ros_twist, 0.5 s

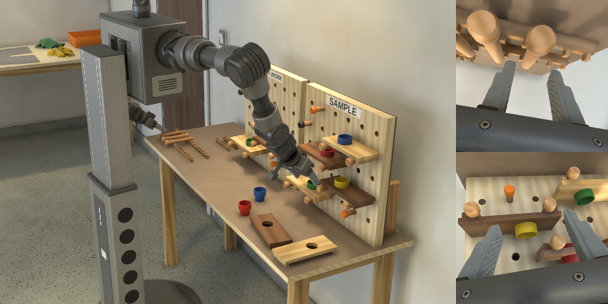R 331 -589 256, 63 11 -77, -18 98 0, 70. L 408 589 61, 80 -10 -59, 13 99 0, 38. Base. Camera -868 -1923 1076, 51 77 -38, 83 -56 -1

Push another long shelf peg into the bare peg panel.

right_twist: {linear: {x: 0.000, y: 0.000, z: 0.000}, angular: {x: 0.00, y: 0.00, z: 0.00}}
right_gripper: {position: 0.070}
left_twist: {linear: {x: 0.085, y: -0.013, z: -0.063}, angular: {x: 0.01, y: 0.01, z: 0.00}}
left_gripper: {position: 0.038}
cmd_vel: {linear: {x: 0.000, y: 0.000}, angular: {z: 0.000}}
